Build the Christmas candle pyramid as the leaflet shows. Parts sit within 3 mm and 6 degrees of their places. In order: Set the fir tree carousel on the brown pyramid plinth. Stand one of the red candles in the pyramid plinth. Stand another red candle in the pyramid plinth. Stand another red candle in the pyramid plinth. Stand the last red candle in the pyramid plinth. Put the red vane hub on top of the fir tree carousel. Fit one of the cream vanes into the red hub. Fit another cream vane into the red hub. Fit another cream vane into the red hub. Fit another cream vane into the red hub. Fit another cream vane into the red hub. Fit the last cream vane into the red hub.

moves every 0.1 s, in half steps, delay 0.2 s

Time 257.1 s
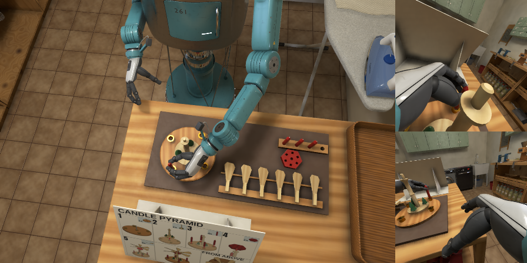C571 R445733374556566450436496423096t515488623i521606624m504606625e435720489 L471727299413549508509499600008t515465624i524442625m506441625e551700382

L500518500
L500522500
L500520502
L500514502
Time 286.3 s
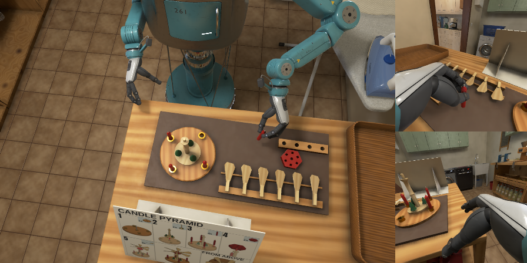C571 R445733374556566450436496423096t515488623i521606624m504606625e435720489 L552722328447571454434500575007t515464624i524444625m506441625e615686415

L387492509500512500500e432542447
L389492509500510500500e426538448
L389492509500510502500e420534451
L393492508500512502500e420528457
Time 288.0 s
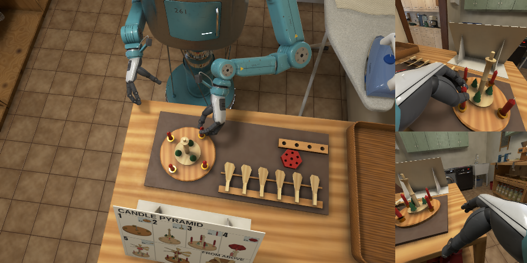C571 R445733374556566450436496423096t515488623i521606624m504606625e435720489 L498725333442573465449501586007t515464624i524444625m506441625e581706396

L500510500
L500512500
L500514500
L500518500
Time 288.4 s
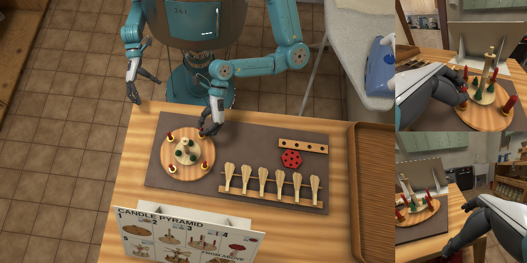C571 R445733374556566450436496423096t515488623i521606624m504606625e435720489 L498728333444575465449502586007t515464624i524444625m506441625e580706395

L500520500
L500518502
L500514502
hold
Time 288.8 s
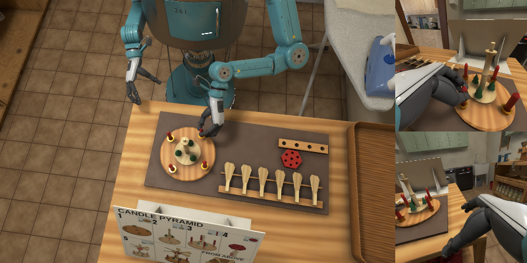C571 R445733374556566450436496423096t515488623i521606624m504606625e435720489 L498730332444575464449503586007t516464624i524444625m506441625e579707396

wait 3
L500506500t500494499i499503499m500503499
L500504500t499500500i500501500m500501500
Lt500501500i500499500m500499500
L500504500t500501500i500498500m500498500
Lt500502500i500497500m500497500
Lt500502500i500497500m500497500
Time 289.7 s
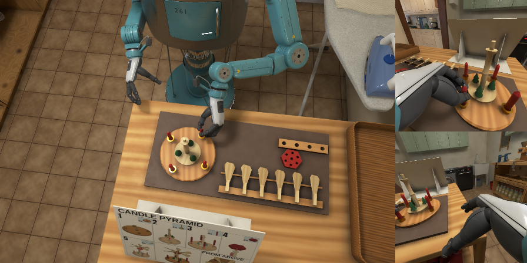C571 R445733374556566450436496423096t515488623i521606624m504606625e435720489 L498731333444575464449503586009t516466624i524443626m506441625e580708397

Lt500509500i500490500m500492500
Lt500507500
hold
hold
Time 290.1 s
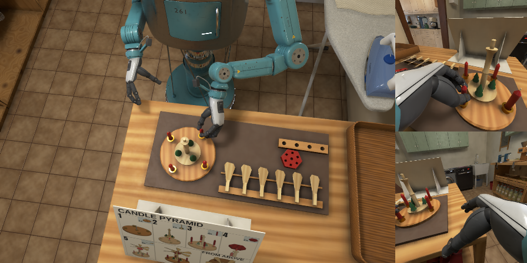C571 R445733374556566450436496423096t515488623i521606624m504606625e435720489 L498731333444575465449502586016t516469624i524439625m506437625e579708397

L512482508
L526466515500500498500e528484498
L540462516t500501500e539476500
L553466509502498498500t500503500i499498500m500498500
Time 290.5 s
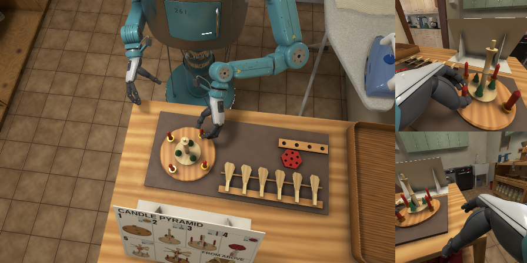C571 R445733374556566450436496423096t515488623i521606624m504606625e435720489 L498731333444575465449502586027t516474624i524432625m506432625e580707397

L572482493507494494500t500508500i499493500m500493500
L591500477509492492500t500503500i500498500m500498500
L602510469510490490500t500507500i500494500m500494500e561460516
L605512466510490490500t500502500i500498500m500498500e556458515
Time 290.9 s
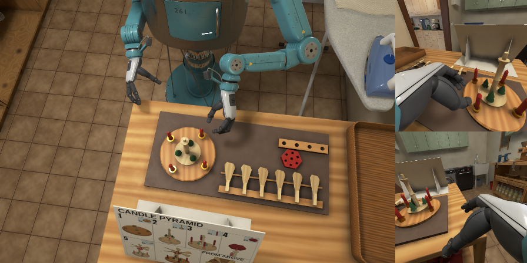C571 R445733374556566450436496423096t515488623i521606624m504606625e435720489 L510723335447577465447502585032t515477624i524429625m506429625e590702398

L605512464510490490500t500507500i500493500m500492500e548460517
L605512464510490488500t500502500i500499500m500498500e542464518
L605512464510488488500t500507500i500494500m500494500e538464517
L605514466510488490500t500510500i500490500m500491500
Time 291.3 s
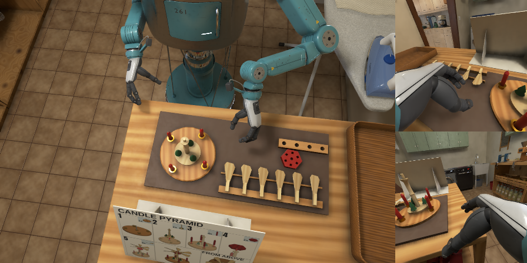C571 R445733374556566450436496423096t515488623i521606624m504606625e434720489 L533726327455583467441500581043t515482624i524424626m506424625e602694402

L605514464510490490500t500515500i500484500m500485500
L605514464510490488500t500516500i500484500m500484500
L605512464510490488500
L603514466510490490500
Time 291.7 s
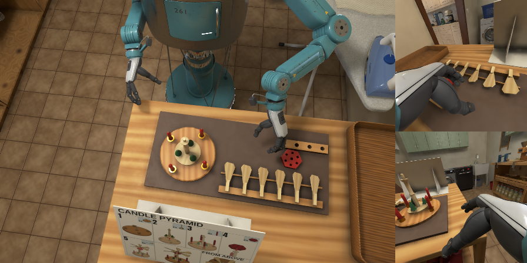C571 R445733374556566450436496423096t515488623i521606624m504606625e435720489 L553729321463588470436499577058t515490624i524416626m506416625e609687405

L588520470507490493500
L568526476505492493500e499494494
L538532484503496495500
L513532493502498498500
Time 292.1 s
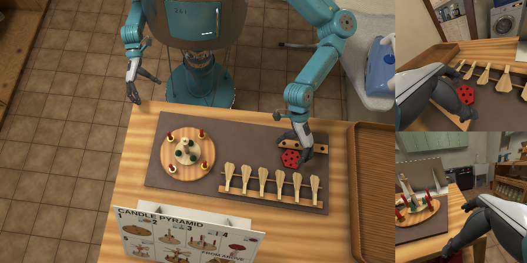C571 R445733374556566450436496423096t515488623i521606624m504606625e435720489 L578733312473593475430499571085t515503624i524403626m506403625e611684406

L500522498
hold
hold
hold
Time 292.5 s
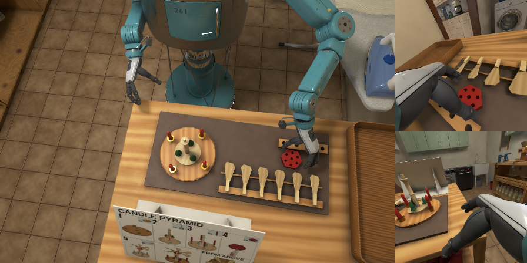C571 R445733374556566450436496423096t515488623i521606624m504606625e435719489 L583739310476594476428499570086t515504624i524403626m506403625e610685405

Li500499500m500501500
Lt500502500i498497500m499514498
Lt500505499i495494499m499540483
Lt500507499i493493498m499547464
Lt500507499i493495498m501537453
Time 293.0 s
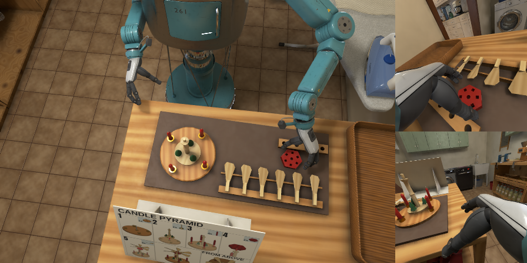C571 R445733374556566450436496423096t515488623i521606624m504606625e435719489 L583739310476594476428500570084t515505624i523401626m506411624e610685405

Li496497499
Lm501505484
Lm500501495
hold
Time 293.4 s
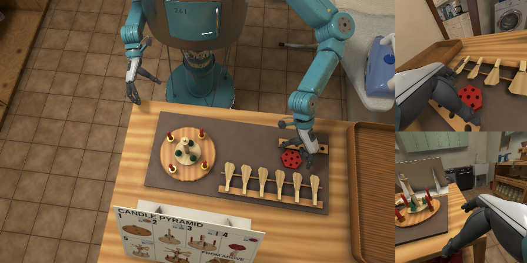C571 R445733374556566450436496423096t515488623i521606624m504606625e435719489 L583739310476594476428500570072t515512623i516394624m506456577e610685405

L500504500t500492501i500505501
L498512500500500498500
L498516500t500491501i500508501
L498516500t500494501i500508501
L500514498t500497501i500504501
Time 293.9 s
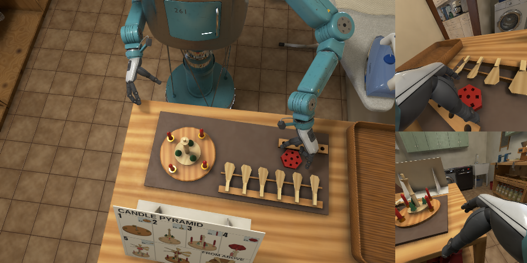C571 R445733374556566450436496423096t515488623i521606624m504606625e435719489 L583740310476594476428500570064t515506624i516398625m506456575e609685404

L500514498t500492501i500507501m500500498
L498514498t500499500i500501500m500500499
L498514500t500494501i500507501m500500498
L500514500t500490500i500512500m501500497
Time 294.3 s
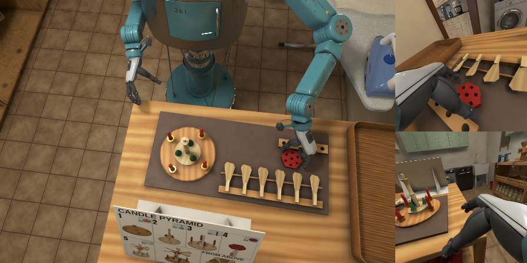C571 R445733374556566450436496423096t515488623i521606624m504606625e435719489 L583743310477594475428500570055t515501625i516405626m506456574e608687404

L500512500t500501500i499500500m500500501
L498510498t500499500i500501500m500501500
L498510498t500494500i500506500m500500498
Lt501486500i501514500m500500497
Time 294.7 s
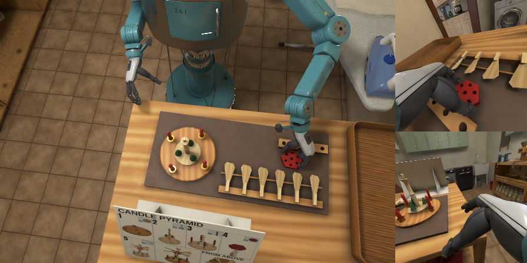C571 R445733374556566450436496423096t515488623i521606624m504606625e435719489 L583746310477594475428500570044t515494625i515413626m506456572e608688404

L500502500m500500497
Lt501488499i501512499m500500497
Lt500488499m500500497
Lm500500497
Lt500485499i500514499m500500497
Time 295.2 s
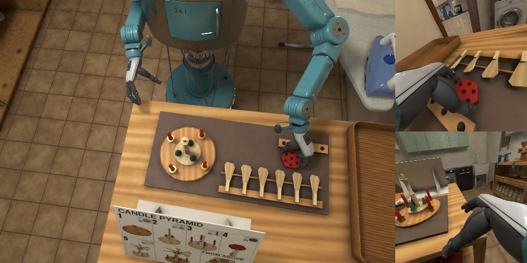C571 R445733374556566450436496423096t515488623i521606624m504606625e435719489 L582747310477594475428500570042t516493625i516415626m506456569e607689404

Lt500484499m500500497
hold
Li501515499m500499498
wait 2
L500480500
L498460500
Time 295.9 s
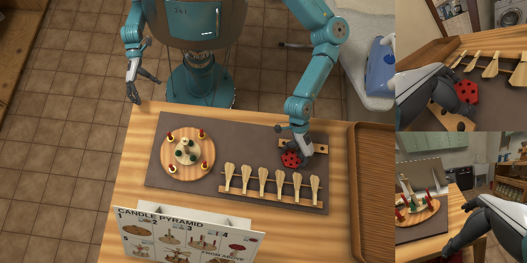C571 R445733374556566450436496423096t515488623i521606624m504606625e435719489 L582747310477594475428500570042t515492625i515415626m506455564e607689404

L490448500500506500500
L476448501500514500500
L447446501500530500500e509476492
L421442502500544500500e503476487
